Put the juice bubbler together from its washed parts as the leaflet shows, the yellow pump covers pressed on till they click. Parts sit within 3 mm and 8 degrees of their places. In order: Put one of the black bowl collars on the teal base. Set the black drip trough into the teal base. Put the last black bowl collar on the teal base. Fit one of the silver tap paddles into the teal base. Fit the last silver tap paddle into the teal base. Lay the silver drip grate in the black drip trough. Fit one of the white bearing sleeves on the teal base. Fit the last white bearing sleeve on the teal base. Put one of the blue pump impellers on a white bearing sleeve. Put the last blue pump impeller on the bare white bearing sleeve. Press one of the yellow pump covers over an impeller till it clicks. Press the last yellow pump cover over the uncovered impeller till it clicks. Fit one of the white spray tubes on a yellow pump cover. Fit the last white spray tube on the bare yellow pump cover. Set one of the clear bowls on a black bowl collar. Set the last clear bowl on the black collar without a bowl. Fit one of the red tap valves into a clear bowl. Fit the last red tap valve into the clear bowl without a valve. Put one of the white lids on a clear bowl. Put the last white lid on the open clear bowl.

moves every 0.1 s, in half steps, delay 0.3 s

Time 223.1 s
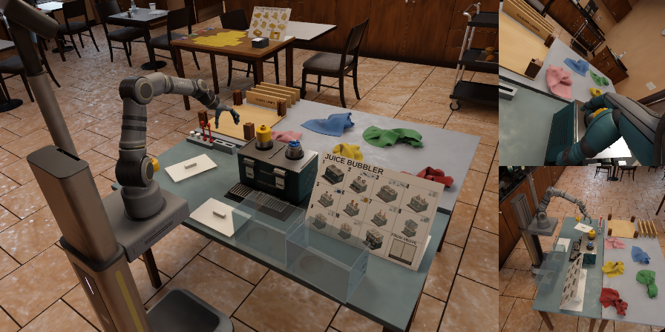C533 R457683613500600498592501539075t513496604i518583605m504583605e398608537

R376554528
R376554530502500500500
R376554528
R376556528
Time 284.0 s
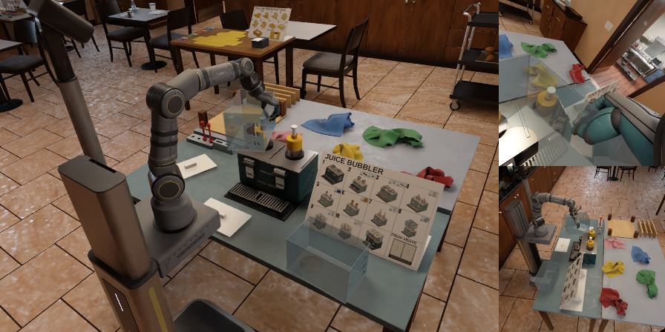C533 R509647564491598519595515472000t513535603i517544604m504545605e439603500

R501516546502528502500
R499524522502518502500
R499524508502510500500
R500518502
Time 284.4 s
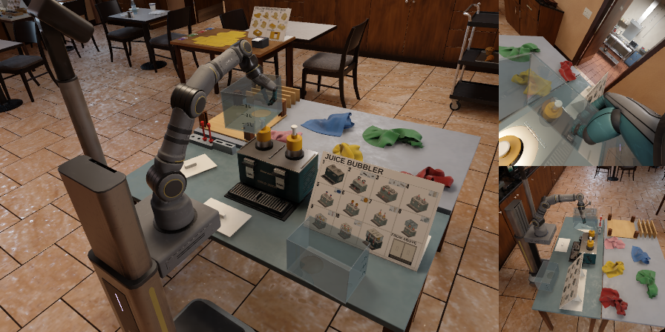C533 R509642579496598521585514449000t513535603i517544605m504544605e449610514

R500512500
R500506498
R502500498502500504500
hold
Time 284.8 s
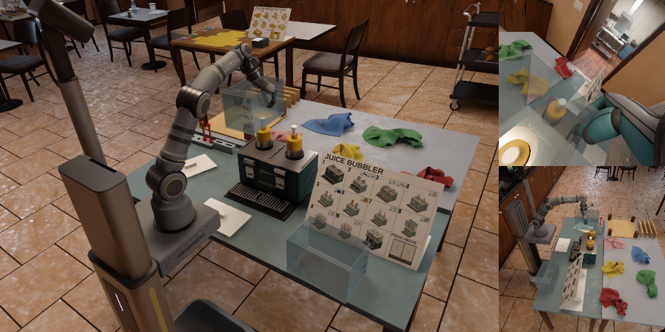C533 R509647581498598522582514444000t513535603i517544605m504545605e449611515

hold
hold
hold
hold
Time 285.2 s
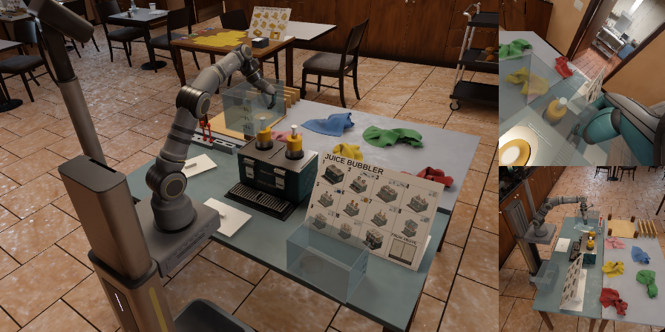C533 R509648581497598522582515444000t513535603i517544605m504545605e450612515

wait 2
R498514498504498502500
R498534496506496503500
R496562496
R496580498502498500500
R496592500500500498500
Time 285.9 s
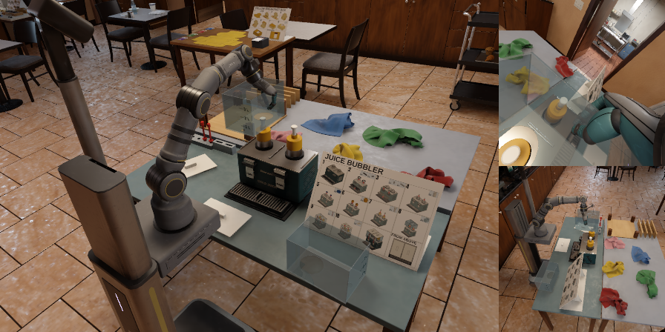C533 R509650581497597523582515445000t513535603i517544605m504545605e449611514

R496596502498500496500
R496586500
R496574500498500498500e511508505
R498554500
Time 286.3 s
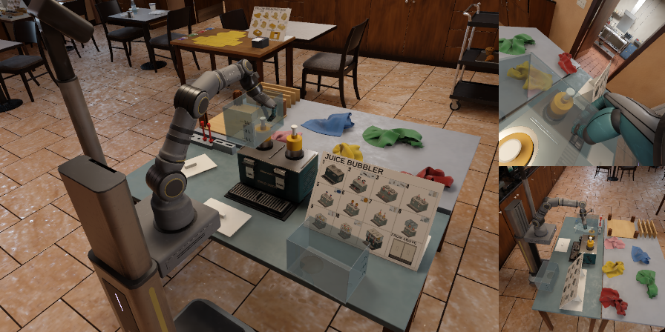C533 R508665581498597523583514446000t513535603i517544605m504545605e449610513

R498538500i498474483m501483490
R498522500
R498512498
R500504498
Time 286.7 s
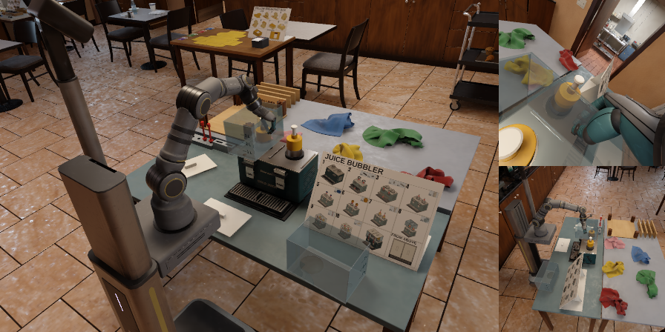C533 R508677581500598521583512445000t513535603i517544605m504545605e450611514

hold
hold
hold
hold
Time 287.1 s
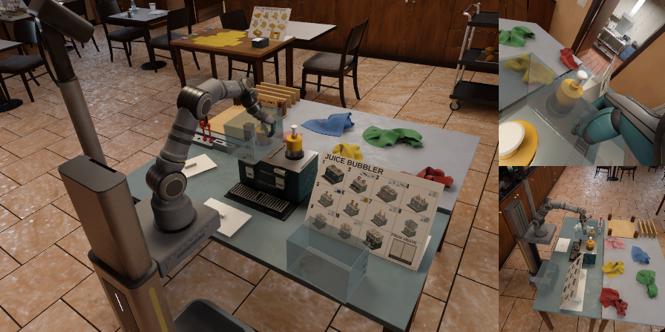C533 R507679581500598521583512445000t513535603i518544605m503545605e451612515

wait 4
R500502500
R500506500500500500500
R500510500
R500508498
R500508498
hold
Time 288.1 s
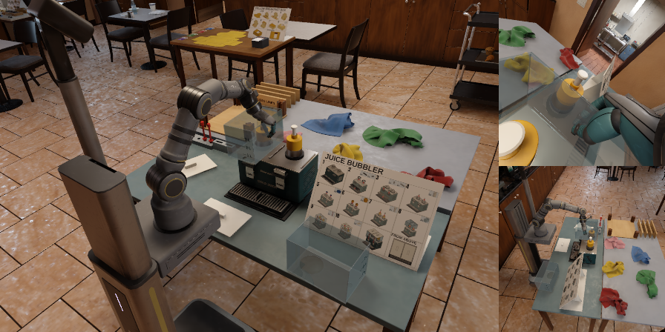C533 R507680581501598521583511445000t513535603i518544605m503545605e451612515

R500502500
hold
R498498502
R498498502
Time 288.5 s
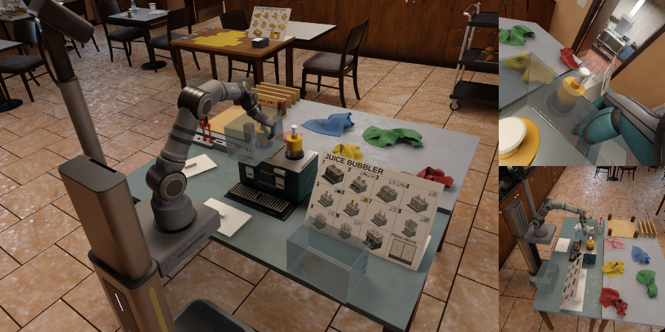C533 R507681581501598521583511445000t513535603i518544605m503545605e451612515

R500502500502500504500t506537474m501483489
R502504498503500506500
R504506496505500507500
R505506495505500507500
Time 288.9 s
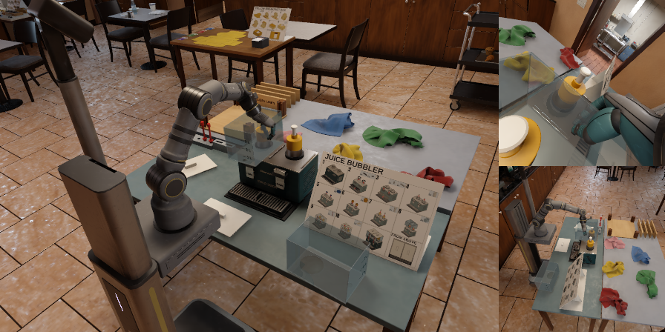C533 R507682582501598521583511445000t513535603i518544605m503545605e451612516

R505506495505500507500
R507504493505500507500
hold
R504500496
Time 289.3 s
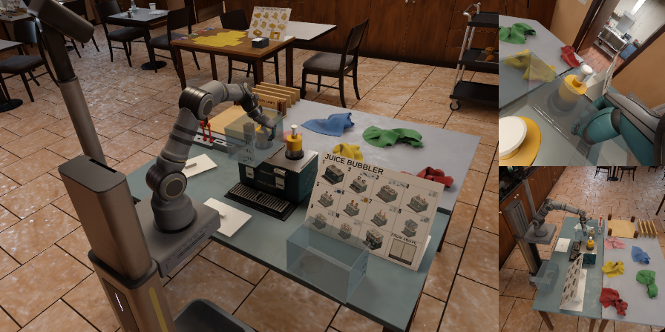C533 R508683581498597522583514445000t513535603i518544605m504544605e452613515

hold
hold
hold
hold
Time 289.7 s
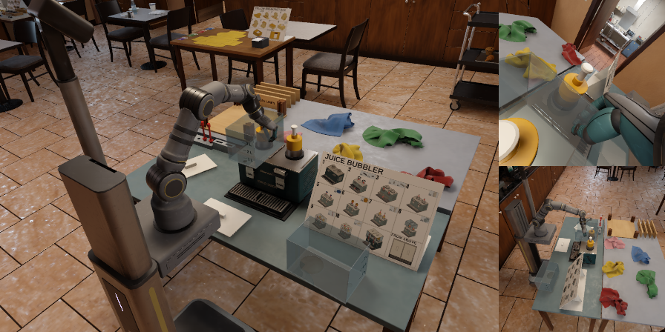C533 R508684581497597524582516446000t513535603i518544605m504544605e452613515

hold
R500500498500500500500t502521490i499486493m500491495
Rt499500500i500499500m500499500
Rt500499500i501501500m500501500
Rt500499500i501501500m500502500
Rt500499499i501502499m500502499
Rt500498500i500502500m500502500
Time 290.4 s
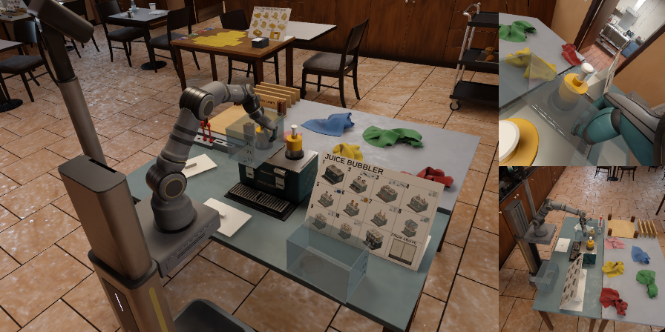C533 R508684581497597523583515446000t513533604i516545605m504545606e452613515

Rt500492500i500508500m500509500
Rt500490500i500508500m500508500
Rt500490501i500506501m500506500
Rt500496501
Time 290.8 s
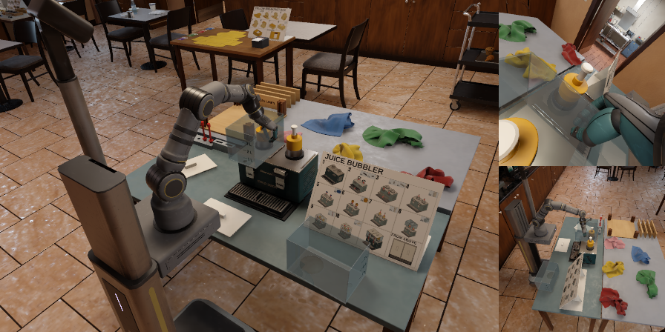C533 R508684581497597523582516446004t513531604i518548605m504548605e452613515

Rt500500501
Rt500502500
hold
hold
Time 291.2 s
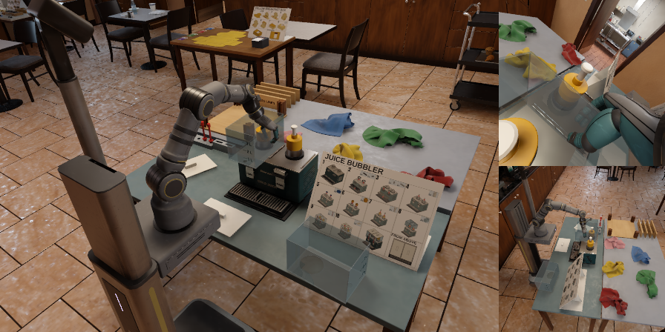C533 R508684581497597524582516446019t513523605i518555606m504555605e452613515

R500482500
R500462500
R500432500
R502412498500498500500t500498500i500502499m500502500
R507400489500494500500
R513404471500488500500
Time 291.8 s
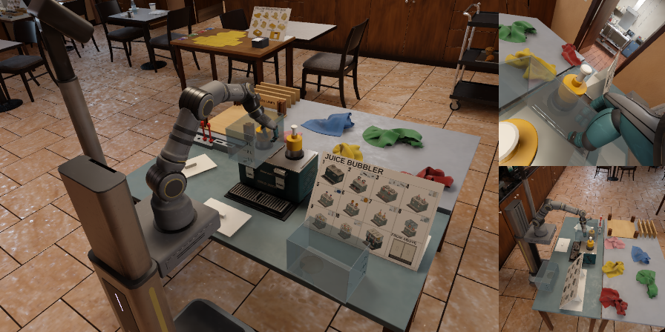C533 R508681581497597524582516446018t513524604i518555606m504555605e451612514

R529430439500476500500i500501500
R543464408500464500500
R555502388500458500500
R558526382500454500500
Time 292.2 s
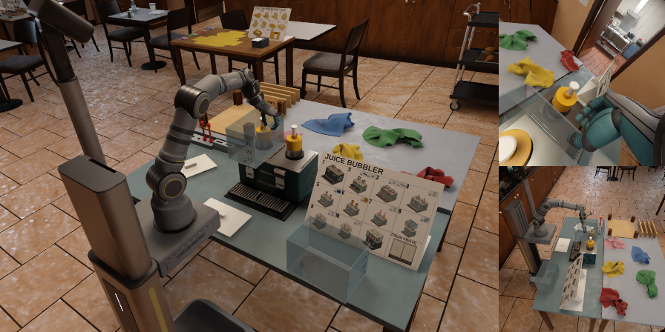C533 R509665578496597524585516449022t513522604i518557605m504557605e448608509

R558540382500454500500
R556546384500454500500
R556548382500456500500
R556550384500456500500
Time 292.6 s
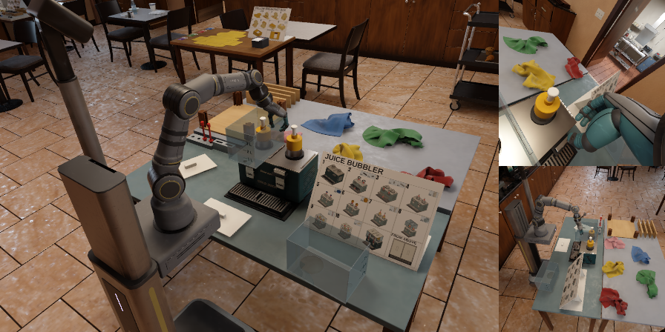C533 R518665560490597522595516472022t513522604i518557605m504557605e442603498

R556550384500454500500e527506461
R556550384500454500500e540512454
R556550384500454500500
R556550386500454500500
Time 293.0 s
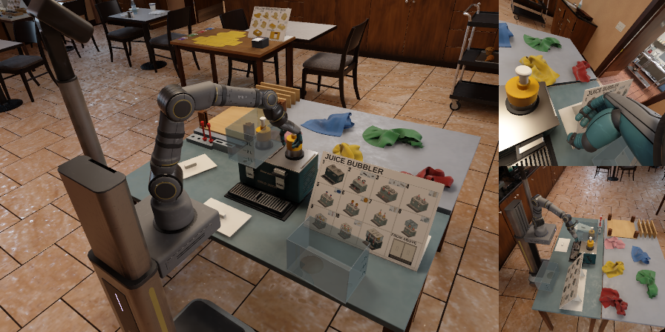C533 R527673540485597519599516497022t513522604i518557605m504557605e443603492

R556550386498454500500
R556550386500454498500
R556550386500454498500
R554550385500454498500
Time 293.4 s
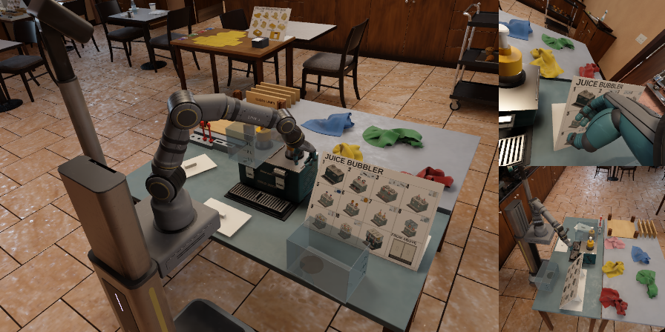C533 R537682520480597514596516523022t513522604i518557605m504557605e452607483

R554550385500454500500
R553550387500454500500
R553552391500456500500
R548552399500458498500
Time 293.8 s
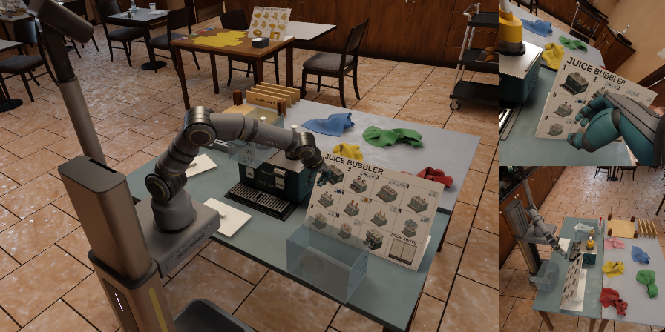C533 R546690500478597508586516548022t513522604i518557605m504557605e464617470

R540548416498464498500
R529542437498472498500
R521530458498480500500
R513522473500488500500
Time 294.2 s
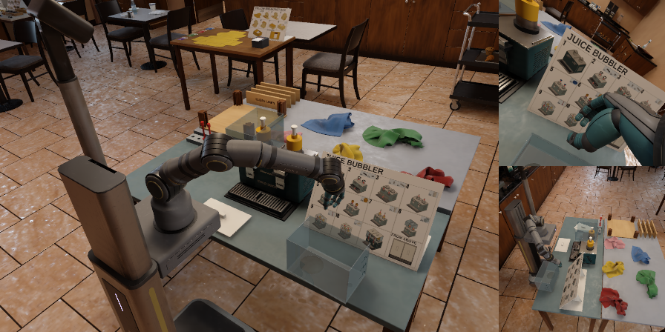C533 R555699482476597503571516569022t513522604i518557605m504557605e475634462

R508514483500492500500
R505510489
hold
hold
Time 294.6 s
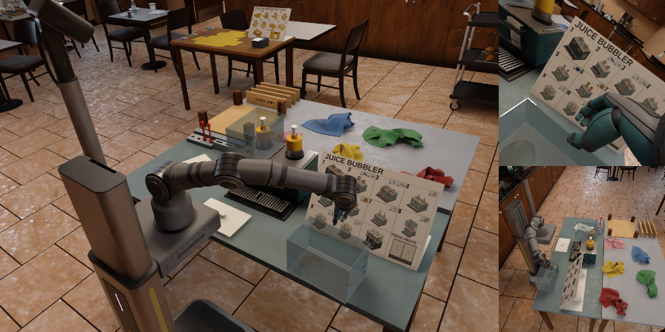C533 R558704474476597500562516577022t513522604i518557605m504557605e479643462

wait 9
R500500504
hold
hold
hold
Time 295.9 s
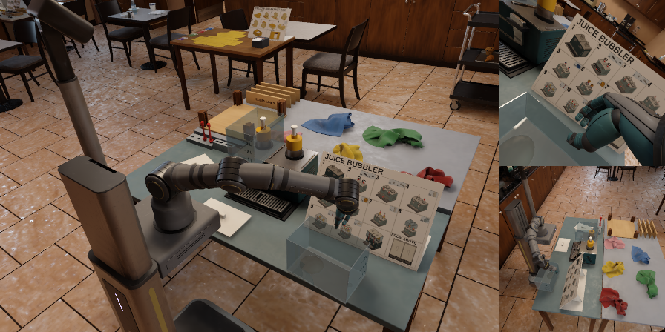C533 R559705473476597499561516577022t513522604i518557605m504557605e480644462

R500514502
R500534502498500498500
R500562502
R500580502
R500582502
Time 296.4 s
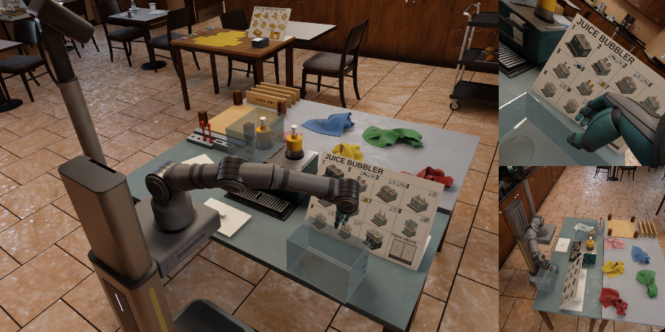C533 R559706473476597499561516577022t513522604i518557605m504557605e480645462

R500574502
R500554502
R500540502
R500526502
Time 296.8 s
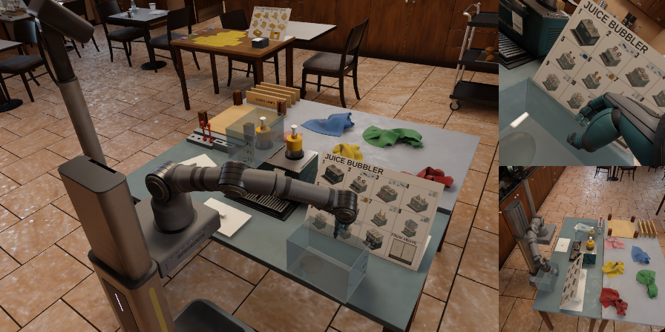C533 R559719473477597499561516577022t513522604i518557605m504557605e481650461

R502516500
R500508500
hold
hold
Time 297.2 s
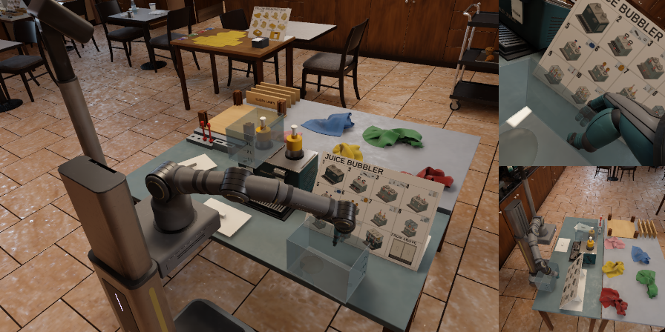C533 R559726473477597499561516577022t513522604i518557605m504557605e482653461

Rt500505500i500496500m500495500
hold
Ri500496500m500495500
Rt500504500i500496500m500494500
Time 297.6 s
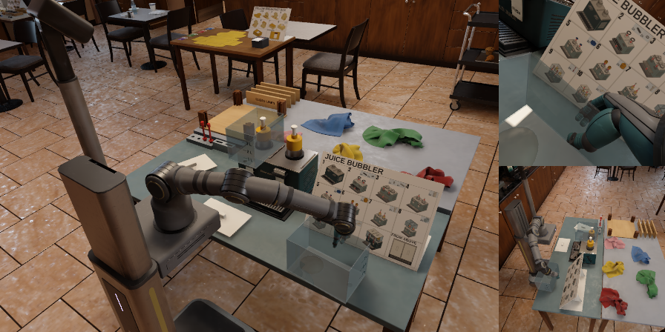C533 R559727473477597498561516577021t513523604i518556605m504556605e482654461

Rt500504500i500496500m500495500
Rt500504500i500496500m500495500
Rt500498500i500495500m500494500
Ri500495500m500494500
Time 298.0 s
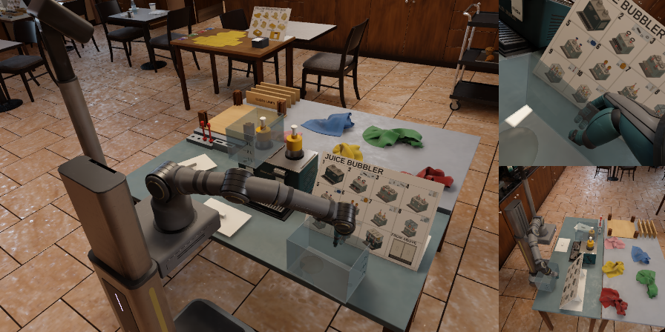C533 R559727473477597499561516577010t513528604i518551605m504549606e482654461

Ri500495500m500497500
R500500502i500495500m500500499
Rt501510498i499495498m500495498
Rt503527489i499485492m500490494
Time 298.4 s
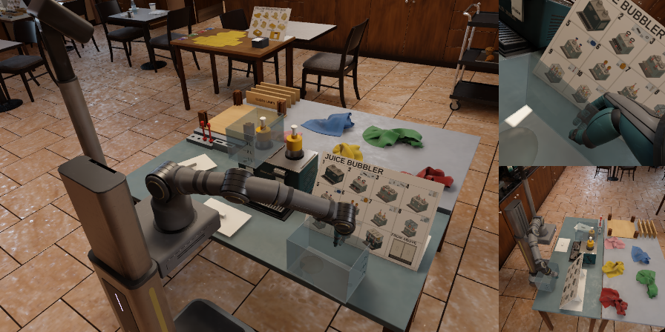C533 R559727473477597499561515577006t513527604i518546605m504545607e482654461

Rt505539477i498476484m501484491
Rt506537475i499474482m501483489
Ri501474482m502482489
hold
